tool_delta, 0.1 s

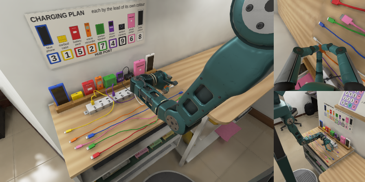R 175 528 637, 53 70 48, -64 70 -30, 11, tips 0 -10 150, 14 8 152, -13 8 152. Base. Camera 592, 1 67 74, 100 -1 0

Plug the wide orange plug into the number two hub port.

R480501477502484517489t500500499i492496496m508496496
